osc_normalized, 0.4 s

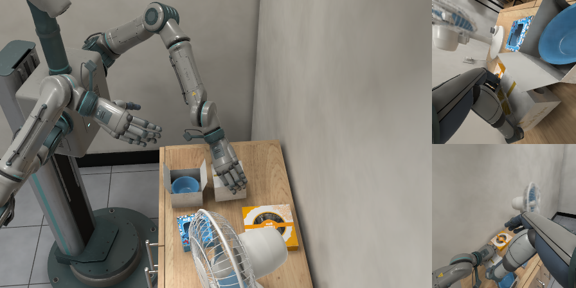R 399 -194 368, 55 60 -58, 74 -67 2, 93, tips 15 -10 122, 21 103 119, 4 105 123, -13 105 119, -28 101 98. L 611 -95 75, 48 15 -87, -29 96 1, 93, tips 16 15 119, 21 -96 121, 4 -89 123, -13 -91 120, -28 -88 105. Camera 785 -1016 1198, -17 67 -72, 97 23 -1

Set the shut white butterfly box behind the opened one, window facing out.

[0.000, 0.000, 0.000, 0.000, 0.000, 0.000, -1.00, 0.000, 0.000, 0.000, 0.000, 0.000, 0.000, 0.000, 0.000, 0.000, 0.000, 0.000, 0.000, 0.000, 0.000, 0.000, 0.000, -0.015, -0.090, -0.003, 0.002, -0.013, -0.67, 0.000, 0.000, 0.000, 0.000, 0.000, 0.000, 0.000, 0.000, 0.000, 0.000, 0.000, 0.000, 0.000, 0.000, 0.000]
